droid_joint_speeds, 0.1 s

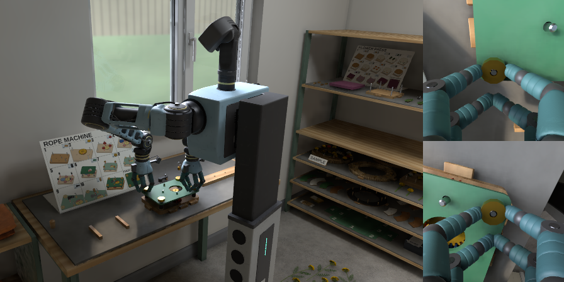R joints 45 31 -92 128 -135 94 92, 237 -45 75, 0 0 -100, -100 -7 0, 21, tips 18 -18 130, 19 19 131, -19 5 126, -19 -4 126. L joints 93 28 -126 108 -100 57 -109, 386 100 75, 0 1 -100, -98 20 0, 21, tips 20 19 130, 19 -19 130, -19 -5 126, -19 5 126. Torso joints 763. Base. Camera -686 1075 820, 56 -76 -34, -79 -61 4

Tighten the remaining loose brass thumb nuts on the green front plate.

[-0.01, 0.00, 0.01, 0.00, 0.00, 0.00, -0.01, 0.94, 0.000, 0.000, 0.000, 0.000, 0.000, 0.000, 0.000, 0.000, 0.000, 0.000, 0.000, 0.000, 0.00, 0.00, 0.00, 0.00, 0.00, 0.00, 0.00, 0.94, 0.000, 0.000, 0.000, 0.000, 0.000, 0.000, 0.000, 0.000, 0.000, 0.000, 0.000, 0.000, -0.001, 0.000, 0.000, 0.00]
